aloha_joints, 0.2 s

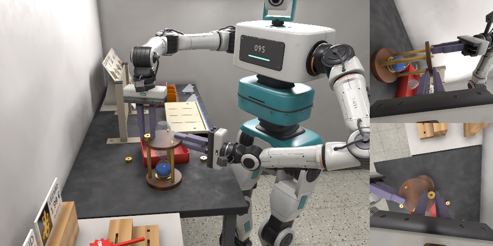R joints 93 11 -90 61 -88 92 5, 568 -67 184, 0 0 -100, 70 -71 0, 23. L joints 48 46 -87 105 -125 -18 89, 473 -26 162, 44 -90 0, 0 0 100, 10. Torso joints 393. Base. Camera 977 748 645, -51 -75 -42, -83 56 0
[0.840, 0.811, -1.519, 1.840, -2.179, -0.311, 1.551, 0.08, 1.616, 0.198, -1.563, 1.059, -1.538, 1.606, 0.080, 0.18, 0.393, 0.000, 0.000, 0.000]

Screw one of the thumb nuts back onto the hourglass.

[0.837, 0.810, -1.518, 1.839, -2.180, -0.314, 1.547, 0.01, 1.616, 0.198, -1.564, 1.059, -1.537, 1.605, 0.132, 0.00, 0.393, 0.000, 0.000, 0.000]
